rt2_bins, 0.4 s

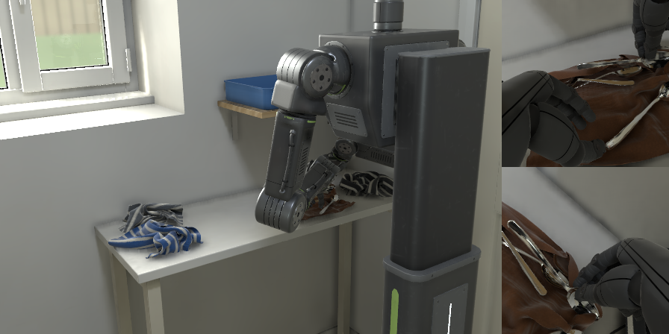R 455 -167 854, 5 -1 -100, 99 -14 5, 0, tips 13 45 103, 20 54 105, 6 56 105, -9 36 47, -18 35 42. L 383 -68 838, 13 -43 -89, -98 -18 -6, 20, tips 13 -23 104, 18 -56 105, 4 -56 105, -11 -56 102, -24 -58 92. Base. Camera -828 902 1420, 82 -50 -29, -53 -85 -3

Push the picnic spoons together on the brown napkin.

0 128 128 128 128 128 128 255 128 128 128 128 128 128 128 128 128 128 128 128 128 128 128 136 134 132 125 127 119 188 128 129 128 128 127 128 128 127 128 128 127 128 128 128 128 128 128 128
